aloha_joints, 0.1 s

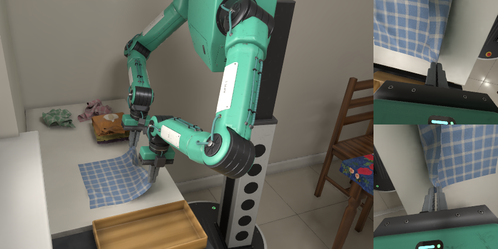R joints 40 24 -92 108 29 -82 -10, 375 -19 851, 18 3 -98, 97 16 18, 6. L joints 31 51 -87 122 25 -74 -1, 335 215 851, 17 2 -99, -97 -15 -17, 2. Torso joints 838. Base. Camera 501 1206 1633, -24 -84 -49, -97 23 7
[0.542, 0.896, -1.516, 2.121, 0.432, -1.292, -0.024, 0.02, 0.697, 0.411, -1.612, 1.879, 0.504, -1.430, -0.175, 0.06, 0.838, 0.000, 0.000, 0.000]

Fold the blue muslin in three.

[0.535, 0.894, -1.519, 2.120, 0.423, -1.291, -0.020, 0.00, 0.691, 0.412, -1.616, 1.882, 0.499, -1.430, -0.172, 0.04, 0.838, 0.000, 0.000, 0.000]
